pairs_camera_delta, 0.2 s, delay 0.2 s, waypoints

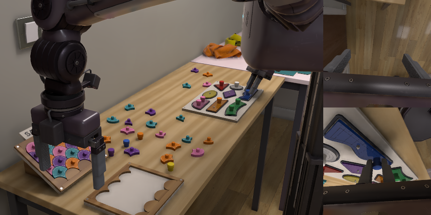R 374 -73 1592, -45 88 12, 48 36 -80, 18. L -161 114 662, -1 91 40, 89 19 -41, 110. Base. Camera 609, 1 -92 -40

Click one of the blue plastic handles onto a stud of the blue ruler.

R: position x=+0 y=+0 z=+0 rotation rx=+0.3 ry=+0.4 rz=+0.2 grip=-18 | L: position x=+0 y=+0 z=+0 rotation rx=+0.3 ry=+0.0 rz=-0.2 | base forward=+0 left=+0 turn_left=+0.0
